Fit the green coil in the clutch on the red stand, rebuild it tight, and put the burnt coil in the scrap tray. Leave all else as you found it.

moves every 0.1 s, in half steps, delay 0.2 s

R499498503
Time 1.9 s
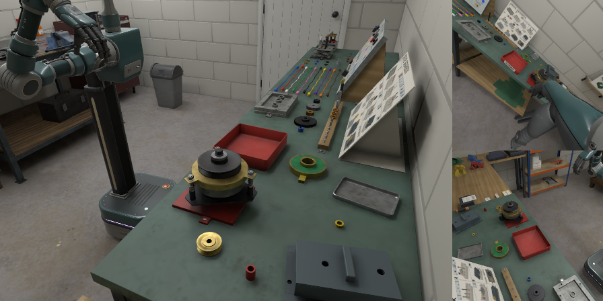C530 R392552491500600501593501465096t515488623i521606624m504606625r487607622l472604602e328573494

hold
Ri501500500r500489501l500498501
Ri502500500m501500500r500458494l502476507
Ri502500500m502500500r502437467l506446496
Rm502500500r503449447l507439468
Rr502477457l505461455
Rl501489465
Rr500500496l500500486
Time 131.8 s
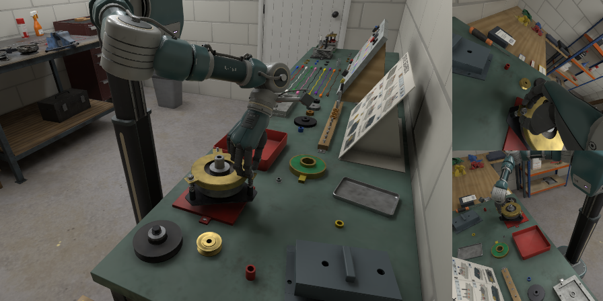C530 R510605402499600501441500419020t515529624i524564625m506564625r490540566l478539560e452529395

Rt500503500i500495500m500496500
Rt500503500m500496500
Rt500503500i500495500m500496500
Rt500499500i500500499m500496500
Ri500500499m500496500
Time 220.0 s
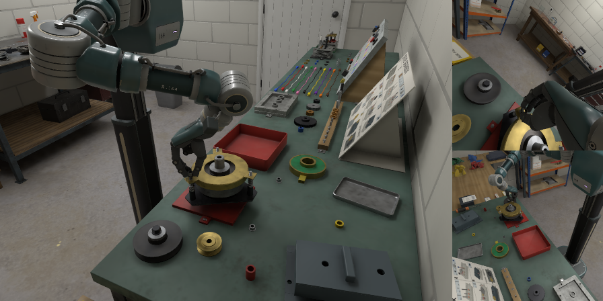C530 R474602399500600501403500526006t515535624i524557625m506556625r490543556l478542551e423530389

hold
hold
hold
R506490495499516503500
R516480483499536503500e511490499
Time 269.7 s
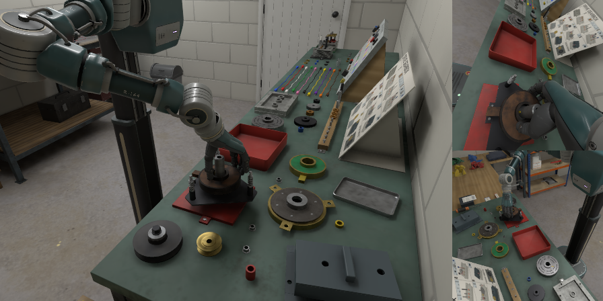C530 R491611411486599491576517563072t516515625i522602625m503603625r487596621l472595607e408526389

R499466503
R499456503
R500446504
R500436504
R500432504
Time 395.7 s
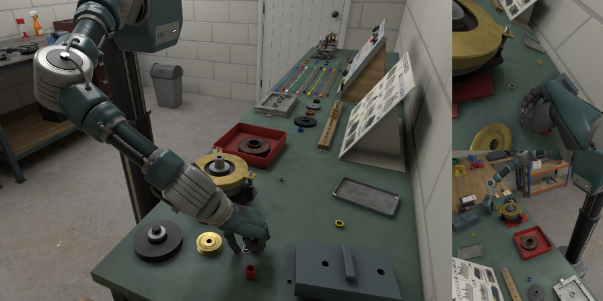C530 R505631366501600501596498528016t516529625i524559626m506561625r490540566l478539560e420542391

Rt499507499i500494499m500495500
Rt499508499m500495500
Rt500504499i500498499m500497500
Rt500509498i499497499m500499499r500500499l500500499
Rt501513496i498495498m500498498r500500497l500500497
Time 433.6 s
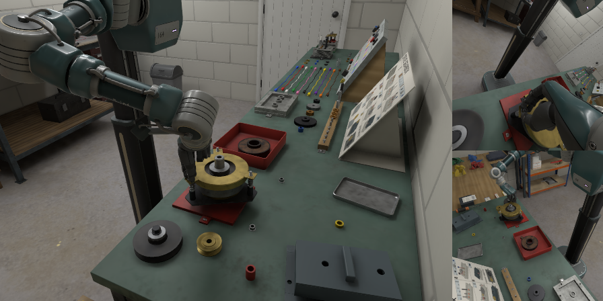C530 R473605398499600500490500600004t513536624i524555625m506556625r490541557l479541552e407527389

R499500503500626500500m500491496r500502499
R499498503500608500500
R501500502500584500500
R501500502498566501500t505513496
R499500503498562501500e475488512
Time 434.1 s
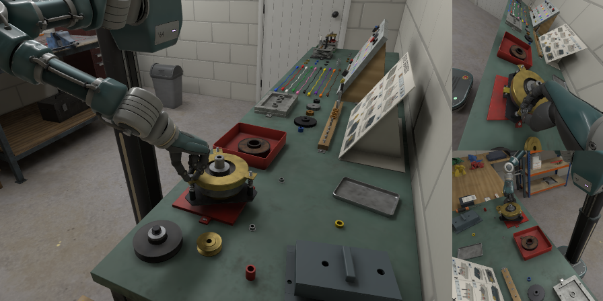C530 R473605399499600500582500557004t513536624i524554625m507557625r490543556l478542551e385518395

R499500503500558500500
R499500503502556499500
R499500503503552501500
R499500503501550502500
R499500503501550502500t506513496i498497499m498489495e494512501
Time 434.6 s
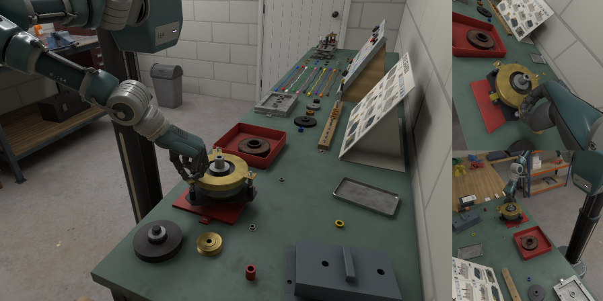C530 R473605399500600500600500508005t513536624i524554625m508558626r490543556l478542551e379514398

R499502503501556502500
R499502503501564502500
R500500504500572500500
R499500503500580500500
R502500504500598500500t503512496i499494498
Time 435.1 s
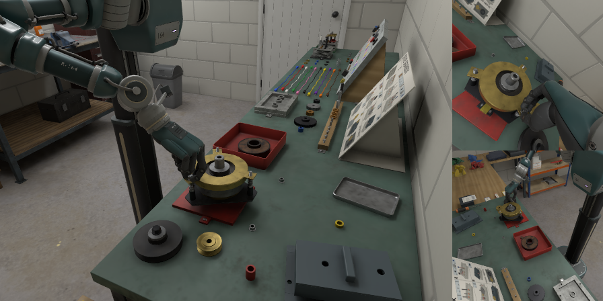C530 R473605399499600500593501463005t515536624i523555625m506557626r490543556l478542551e379516399

R501500502500616500500
R501500502500626500500e617538462
R501500502503630501500
R502502504503630501500
R500502504501626502500t501510497i499497499m500493497e606526488
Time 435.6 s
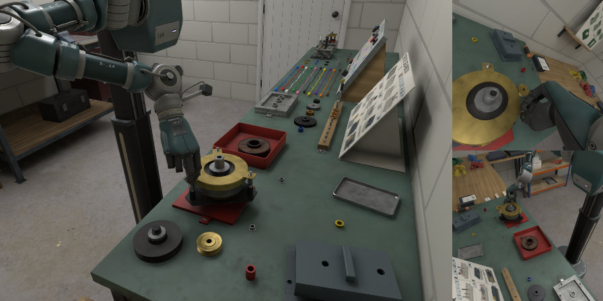C530 R473605399500600500531500405005t516536624i524555625m506556625r490543556l478542551e396523392

R500500504501600502500t501504499i500499500m500498499
R502500504501570502500t501500500i500501500m500501500
R500500504500536500500t501499500i500502500m500501500
Rt501498500i500503500m500502500
R497498504t501497500i500503500m500502500
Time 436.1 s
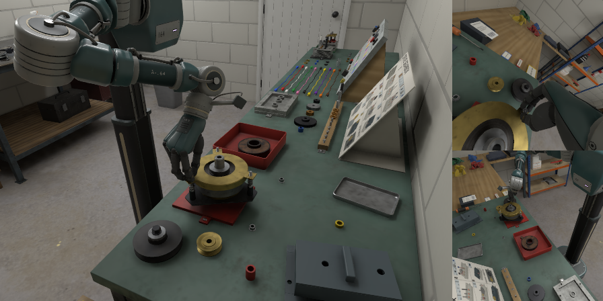C530 R474604399500600499444499417006t515535624i524555625m506557626r490543556l478542551e418529389

R499496503502496499500t501494500i500507500m500507500r500499501l500499501
R499494503502480499500t500494500i500508500m500507500r500499502
R499496503500458500500t500497500m500505500r500498506l500499504
R497498504500422500500i500502500m500501500r500499504l500499503
R497498504500392500500r500499507l501499506
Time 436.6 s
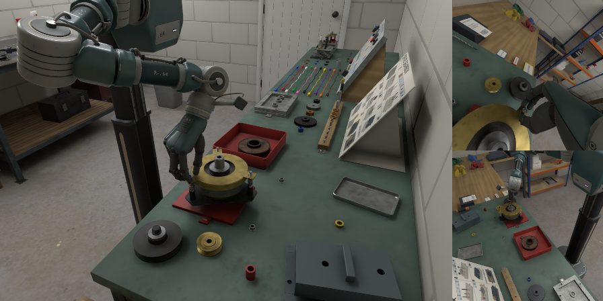C530 R474604399500600500443500418019t516529624i524563625m506564625r490542557l478541551e418529389

R497498504500376500500t499500500r500499505
R497498504499372498500r500499504l501499504
R499498503499370498500l500500502
R499498503499374498500r500500501
R499496503499390498500l500500501
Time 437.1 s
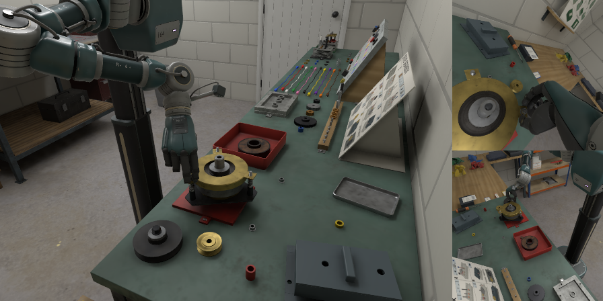C530 R474604399499600500526501403021t515528624i524565625m506565625r490540565l479539558e397523391

R498498501501410497500e438476528
R500498500502422499500
R500498500501430497500
R501498502499440498500
R500498500499446498500
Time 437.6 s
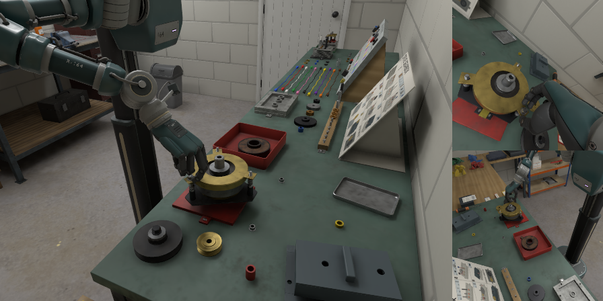C530 R473604399498600500592501460021t515528624i524565625m506565625r490540566l479539560e379516398

R501498502500448500500
R501500502500448500500
R502500504500446500500
R499500503500442500500
R500498504499438498500
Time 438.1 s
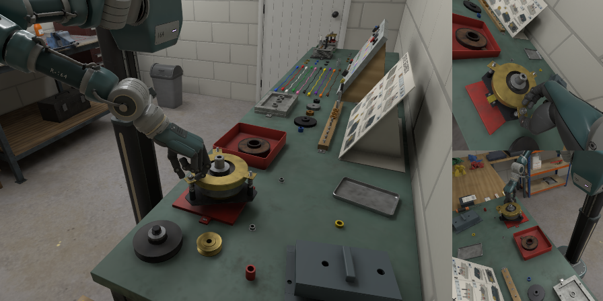C530 R473604398499600500600501507021t515528624i524565625m506565625r490540566l479539560e379514398

R501498506501436497500
R502498504500422500500
R502498504500398500500
R502500504500380500500
R502500504500372500500e597536470
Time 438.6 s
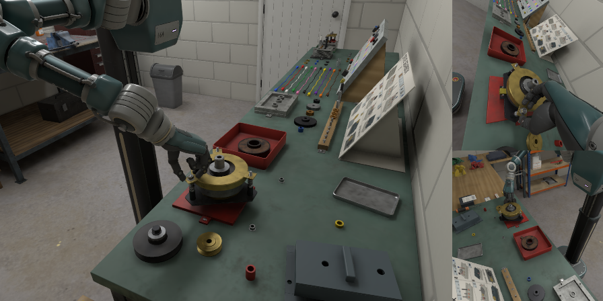C530 R473604398499600500581501558021t515528624i524565625m506565625r490540566l479539560e385518395

R502500504500370500500
R501498502498370501500
R497500504498372501500
R497500504498372501500e586514494
R499500503498370501500
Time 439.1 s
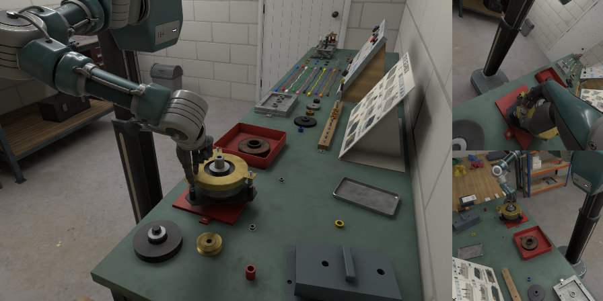C530 R474604399500600501488500599021t515528624i524565625m506565625r490540566l479539560e407526389

R499498503496370502500
R499498503496386502500
R498500501496414502500
R498502501498448501500t500505500i500495500m500495500
R498506501
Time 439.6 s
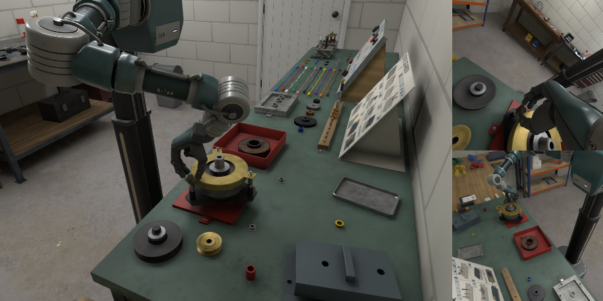C530 R474604399500600501407500537021t515528624i524565625m506565625r490540566l479539560e423529389

R499506503499494498500i500495500m500495500
Rt500504500i500495500m500495500
Rt500504500i500495500m500495500
Rt500499500i499500500m500495500
Rt500503499i499497499m500498499
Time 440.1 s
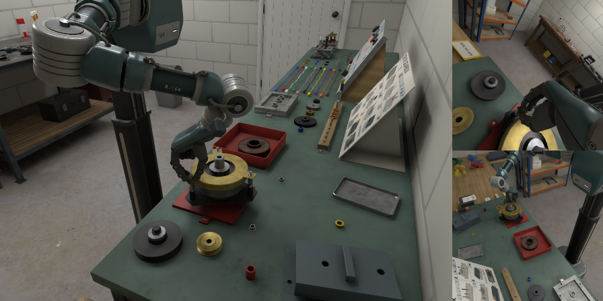C530 R474604399500600500401500514011t515533624i524560626m506559625r490540566l479539560e425529389

R501502502498504501500t501508497i498495498m500497497r500500498l500500498
R501502502498520501500t501509497m500496497r500500497l501500497e502492499
R501502502500544500500t501510497i499494498m500494497
R499502503499580498500t501510497i499494498r500500497l501501497
R499502503499610498500t502511497i499493498m500493497r500500497
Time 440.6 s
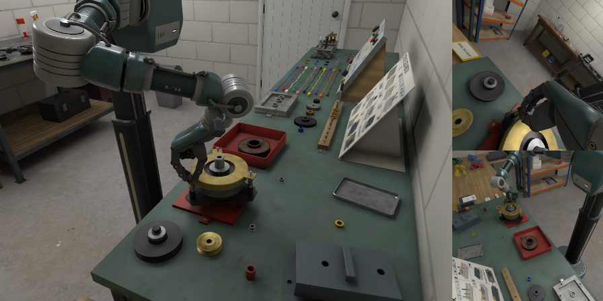C530 R474605399499600500402499518007t515535624i524557625m506557625r490540564l479539558e425529389

R499502503499626498500t503512497m500493497l500500498
R498502501502630499500t503512496r500500497l500500498
R498502501500630500500
R499502503500632500500t504513496m499493497r500501497l500501498
R499502503499632498500
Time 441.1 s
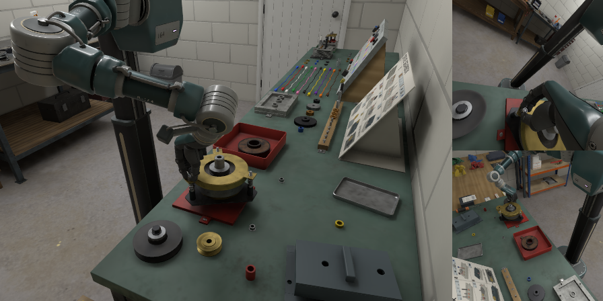C530 R474605399499600500451500587006t513536624i524556625m506557625r490540560l479540555e415529389

R498502501499632498500
R497502504499630498500t506513496r499501498l500501498
R497502504500626500500
R497500504500606500500t508513496
R499500503500582500500m500494497r500502499
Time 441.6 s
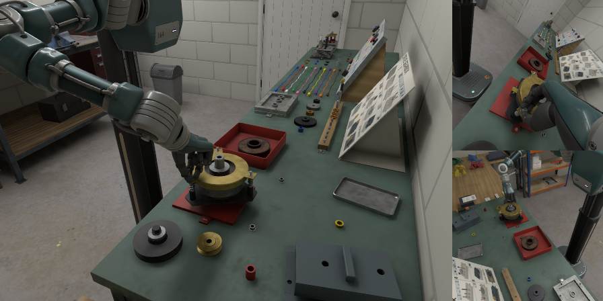C530 R473605398499600500556501583005t512536624i524555625m506556625r490541557l479541552e392522393

R501502502500568500500
R501502502500562500500
R501502502500558500500
R501502502500554500500
R501502502500552500500
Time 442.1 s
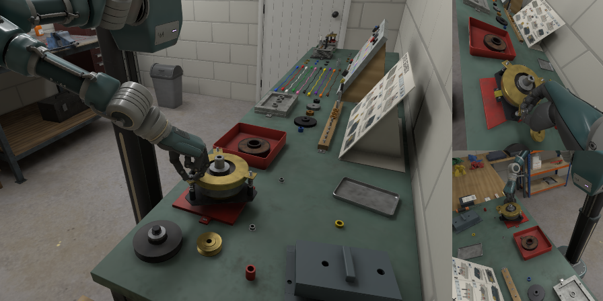C530 R473605399499600500597501525004t513536624i524554625m506558625r490543556l478542551e381515397

R501502502500552500500
R502502499498552501500
R499502498499558503500
R499502498501570502500t500511496i499499500m500491497
R499502498500578500500
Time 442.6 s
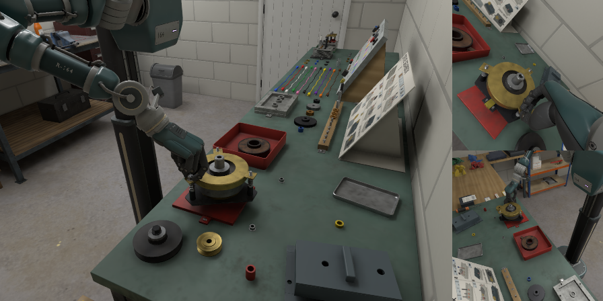C530 R473605399500600500598500481003t518538624i523552624m506559625r490543556l478542551e379513398

R499504498498590501500e538532482
R499504498499608503500e568542471
R497504499501624502500t497510497m499490496
R497504499501630502500m499489496e623540464
R495504498500632504500e638516468
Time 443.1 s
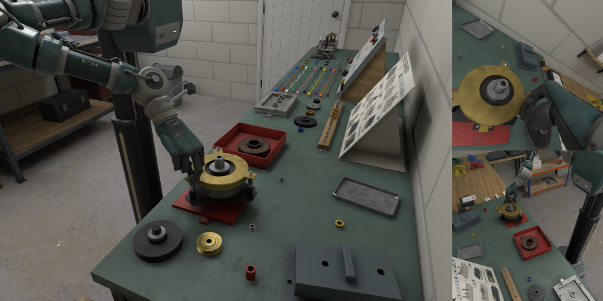C530 R474605399500600501563500422001t519539623i523552624m506559626r490543556l478542551e387520395

R493504499501636506500i501502501m500489496
R492506502499622507500e615504488
R494506505500590504500t502514495
R494504505501556502500
R493504508501528502500i500499499m499488495
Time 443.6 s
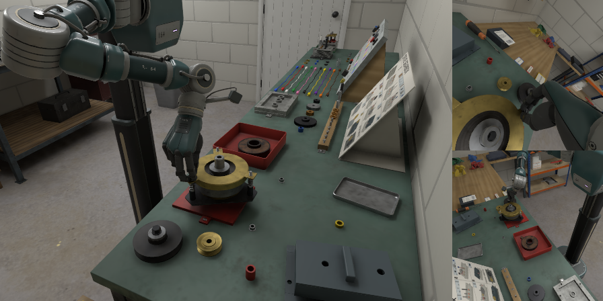C530 R474604398501600500460500408004t515536624i523552625m507559626r490543556l478542551e416525388

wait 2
Rt500511496m498490496
Rt500504499i499500500m499496499
Rt500499500i500501500m500501500
Rt500499500
Rt500498500i500502500m500502500
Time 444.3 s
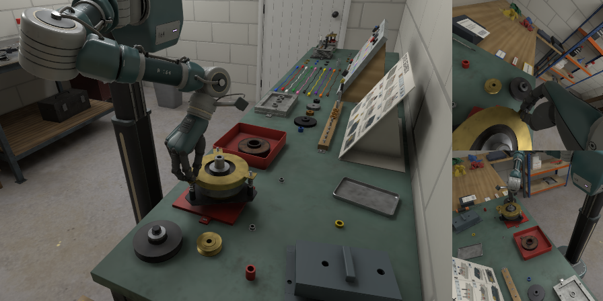C530 R474604398500600499438499421004t515537624i523552624m507559626r490543556l478542551e421526388

Rt500498500i500502500m500503500
Rt500495500i500506500m500506500r500499501l500500501
Rt499490500i501511500m500509500r500498504l500499504
Rt499489500i500512500m499508500r500499503l500499503
Rt498489501i500507501m499502500r500498506l501498505
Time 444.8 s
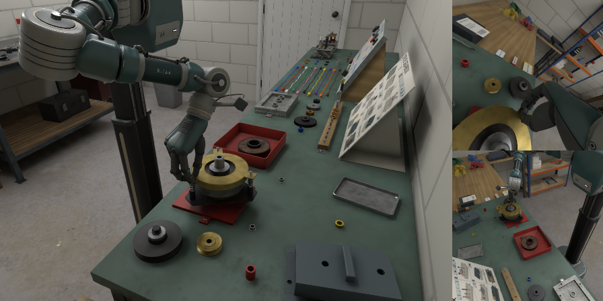C530 R474605399500600499438499421010t516534624i524557625m508562625r490543556l478542551e421526388

Ri499501501m499499500r500499504l500500503
Rt499494501r500500504l500500503
Rm500499500r500500502l500500502
Rm500499500r500500502
Rr500500502
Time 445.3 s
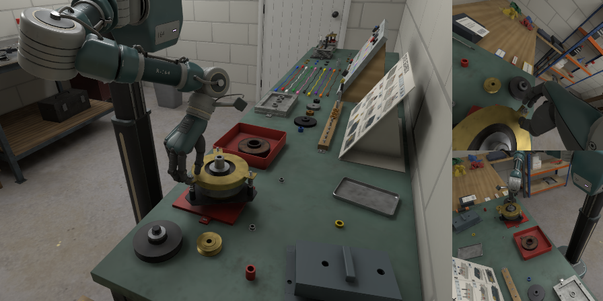C530 R474605399500600499438500421027t515525624i523566626m506567625r490541563l478540557e421526388

Rr500500502l501500501
R499492503501492502500t499497501
R503474501501476502500t499498501
R512454497500452500500t500502500l500499501
R524442490500428500500t501505500
R541448480498412501500
R558468469498402501500
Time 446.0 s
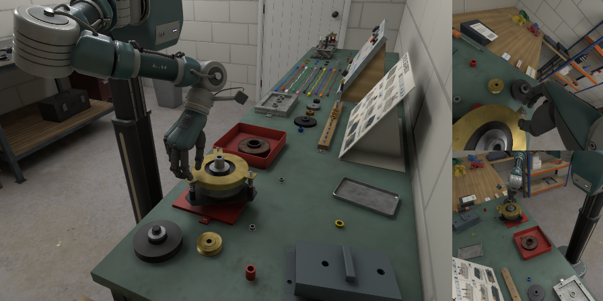C530 R475600398500600500451500413029t514522625i523566626m506566625r490541566l479539559e418524388

R571488463497398499500
R575496459499398498500e453488505
R575500459499398498500e462488505
R576502460499396498500e473492504
R567508465499402498500e486496503
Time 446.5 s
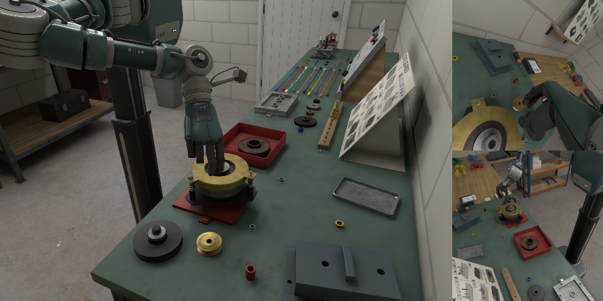C530 R489593390499600500531500405025t515527625i523566626m506566625r490541566l478539560e406520389

R553516472501412497500e497498499
R541524480501420497500e513496496
R531532485501430497500
R520536490500440496500
R509542496501448497500
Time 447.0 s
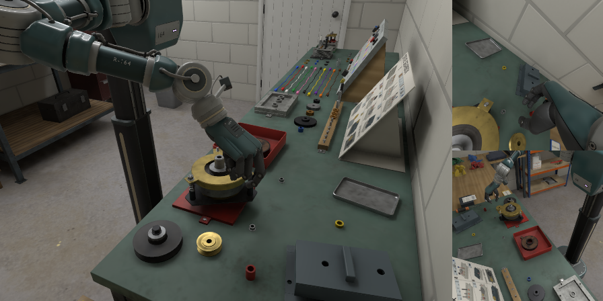C530 R505597382499600500590501457025t515527625i523566626m506566625r490541566l478539560e405519389

R505542497499450498500
R504546498499450498500
R503552501499448498500e527540500
R500554504499448498500e528560502
R498554505499448498500e525566506
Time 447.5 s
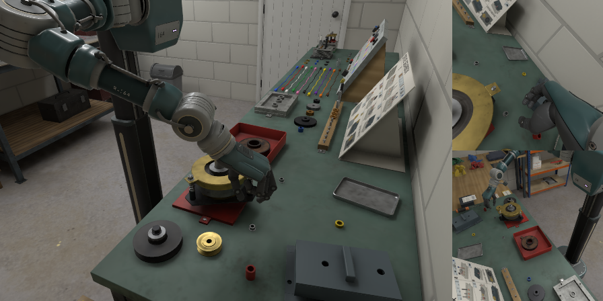C530 R508607379500600500600500502025t515527625i523566626m506566625r490541566l478539560e411521388

R498554505499448498500e535562507
R500554504499448498500
R500538504499462498500
R500518504500480500500
hold
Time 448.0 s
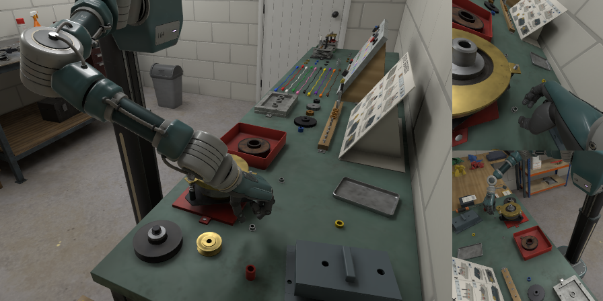C530 R508621380501600501589498545025t515527625i523566626m506566625r490541566l478539560e419535390

hold
hold
R503510510
R506522517
R507528519
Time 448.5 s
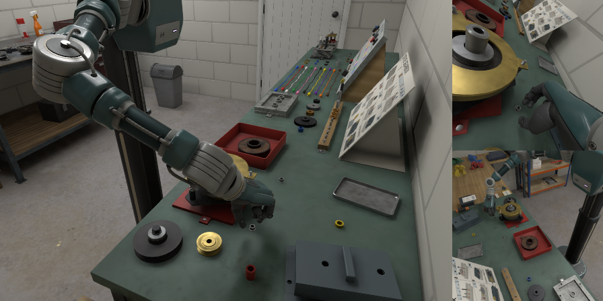C530 R508624380501600502585498553025t515527625i523566626m506566625r490541566l478539560e422537390

R504524513
R503522510
R499520507
hold
hold
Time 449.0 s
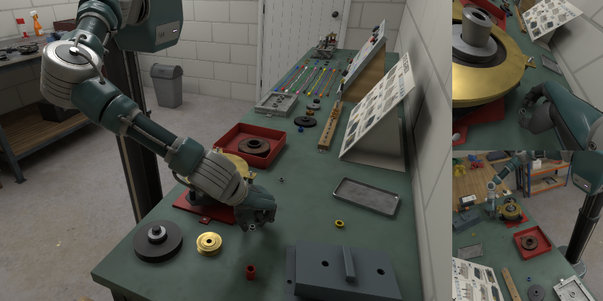C530 R510630383501600502585498553025t515527625i523566626m506566625r490541566l478539560e424540391

R499504503t500501500
Rt500506500i500495500m500495500
hold
Rt499507500i500494500m500495500
Rt499508499i500494500m500495500
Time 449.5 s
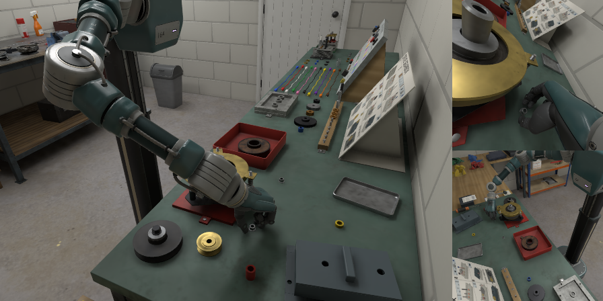C530 R510631383501600501585499553021t516528625i523564626m506564625r490541566l478539560e425541391

Rt499509499i500494500m500495500
Rt500509499i500494500m500494500
Rt500508499i500494500m500494500
Rt500504498i500498499m500499499
Rt500509497i499497498m500498498r500500499l500500499
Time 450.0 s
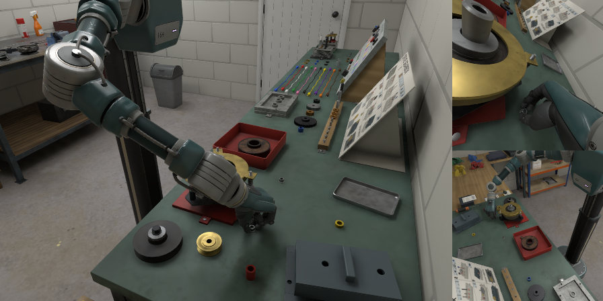C530 R510631382501600501585499553008t515533626i524556626m507557626r490541566l478539560e425541391

Rt501513496i499496498m499497498r500500497l501500497
R498498505
R498486505t501511497r500500497l501501497
R499464503i499495498m500495498r500500497l501501497
R499442503m500495497
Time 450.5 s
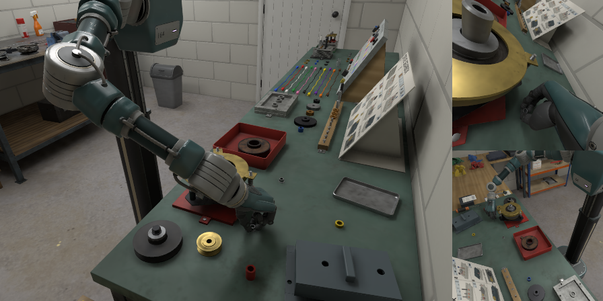C530 R510631383501600501585499553005t515536624i524555626m506557626r490540563l479539557e425541391

R497446504r500500497l500500498
R497470504i498495498l500500498
Rr500501497l500500498
R501498502
hold
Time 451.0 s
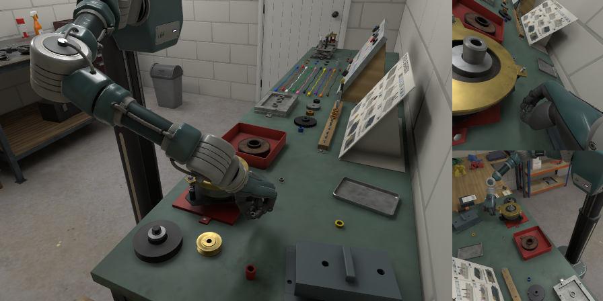C530 R509621383501600501585498553005t515536624i524555626m506556625r490540559l479540553e421536390

R498494505r499501498l500501499
R497472504499494498500e498486496
R499442503499484498500
R500408504501474497500
R498390514502466499500t500508498r500501499l500501499
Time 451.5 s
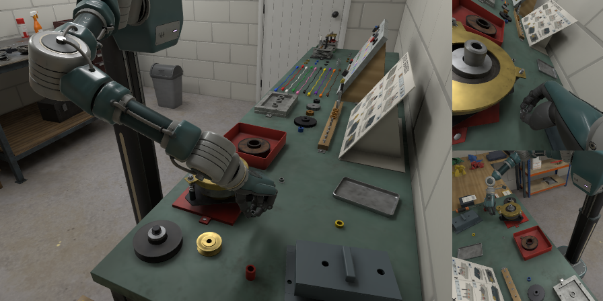C530 R510618383502600501584498555005t515536624i524555626m506556625r490542557l479541552e421535390

R499396534502460499500
R499418556502458499500
R499464574502460499500e517490498
R499500580502464499500
R499528567503470501500
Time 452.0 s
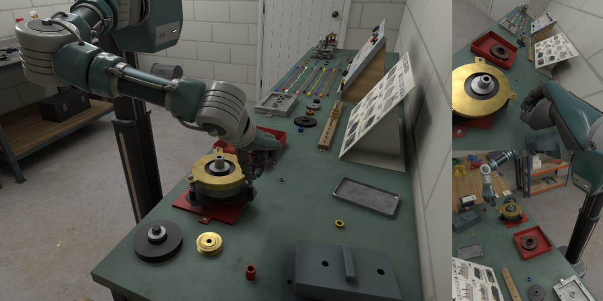C530 R510596390503600503563496578005t515536625i524555625m506556625r490543556l478542551e420529389

R500532545502478499500
R500522522
R498508510
R497500504500500500500
hold
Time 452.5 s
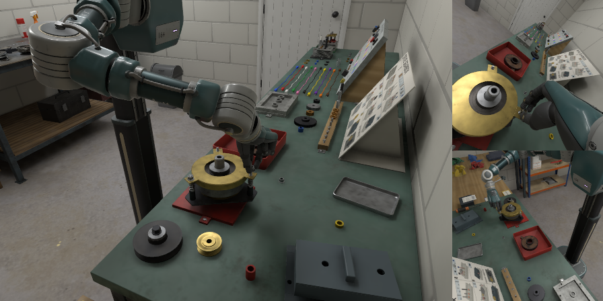C530 R510601402502600505546495588005t515536625i524555625m506556625r490543556l478542551e424530389

hold
R499504503
R499508503
R499512503
R499512503
